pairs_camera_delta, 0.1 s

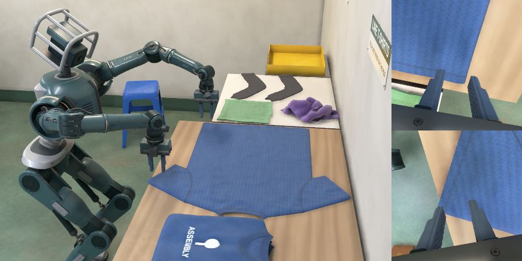R -147 145 1866, 3 88 47, 98 5 -17, 35. L 51 -71 2271, 2 90 44, -99 -6 16, 35. Base. Camera 1836, -2 -89 -46

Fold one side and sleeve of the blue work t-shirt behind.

R: position x=+0 y=+15 z=+7 rotation rx=+0.0 ry=+0.0 rz=+0.1 | L: position x=+1 y=+15 z=+7 | base forward=+0 left=+0 turn_left=+0.0
